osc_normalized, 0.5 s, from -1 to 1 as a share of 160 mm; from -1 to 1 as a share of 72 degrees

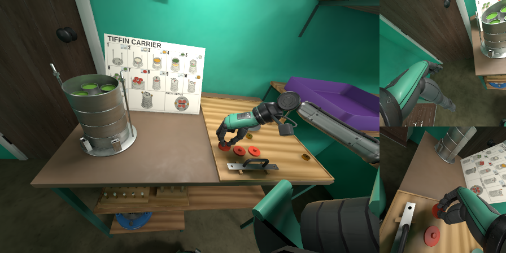R 351 -391 48, -1 1 -100, 76 65 0, 3, tips 16 39 124, 24 56 125, 6 58 125, -10 40 59, -21 40 53. L 458 244 247, 0 0 -100, -100 0 0, 96, tips 15 12 123, 21 -106 124, 4 -106 125, -13 -107 122, -28 -104 102. Base. Head -35 29. Camera 184 -52 393, 57 -50 -66, -56 -82 15

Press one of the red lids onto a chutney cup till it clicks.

[0.490, 0.190, 0.371, 0.002, 0.002, -0.031, 1.00, -0.008, 0.010, -0.002, 0.000, 0.000, 0.000, 0.002, -0.008, 0.000, -0.005, 0.011, -0.012, -0.002, 0.007, -0.011, 0.000, 0.000, 0.000, 0.000, 0.000, 0.000, -1.00, 0.000, 0.000, 0.000, 0.000, 0.000, 0.000, 0.000, 0.000, 0.000, 0.000, 0.000, 0.000, 0.000, 0.000, 0.000, 0.000, 0.000, 0.000, 0.000, 0.000]
